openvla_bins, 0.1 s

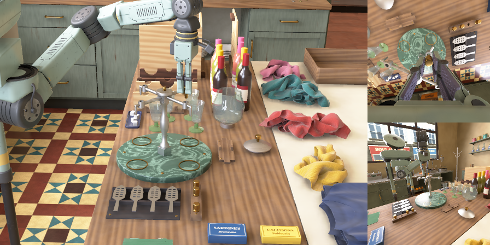R 6 -110 1612, -2 91 42, -27 40 -88, 17. Base. Camera 858, 2 -91 -42

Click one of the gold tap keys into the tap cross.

128 131 129 127 128 128 0 128 128 128
